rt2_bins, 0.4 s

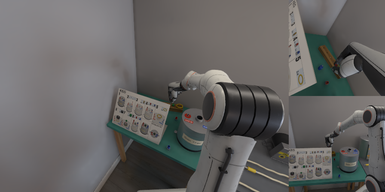R 696 -78 223, 5 0 -100, 98 20 5, 0, tips 22 54 176, 23 79 177, 9 64 90, -14 60 80, -31 59 73. Base. Camera 28 153 787, 79 -3 -61, -4 -100 0

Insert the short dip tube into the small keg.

0 68 100 167 129 126 127 255 128 128 128 128 128 128 128 128 128 128 128 128 128 128 128 128 128 128
